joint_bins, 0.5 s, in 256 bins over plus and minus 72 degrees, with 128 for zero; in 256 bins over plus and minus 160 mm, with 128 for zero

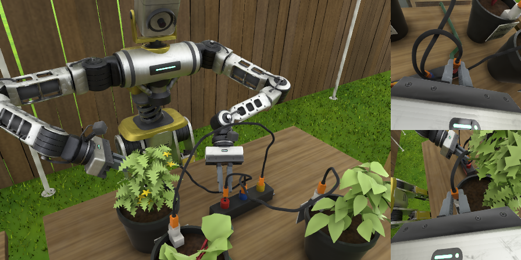R joints 83 87 -90 114 138 -56 -72, 380 -237 203, 15 81 -57, 98 -18 0, 14. L joints 70 30 -91 112 25 -59 67, 494 -10 108, 66 -39 -64, -51 -86 0, 14. Torso joints 426. Base. Camera 982 -401 668, -74 44 -51, 52 86 -1

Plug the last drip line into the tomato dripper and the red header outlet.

127 128 127 128 128 130 127 0 126 128 128 128 126 129 128 0 128 128 128 128
